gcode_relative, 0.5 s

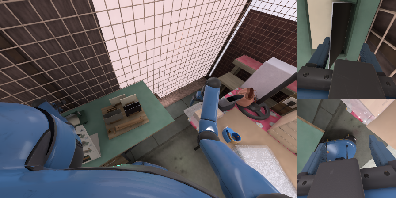R 617 -234 226, 0 0 -100, 0 -100 0, 94. L 337 787 130, 18 18 -97, 68 68 26, 67. Base. Camera 102 18 903, 57 14 -81, 24 -97 0

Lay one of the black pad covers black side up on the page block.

T2 G91 G1 X-12.3 Y-11.9 Z-15.1 A-1.0 B1.0 C0.0 S67.2
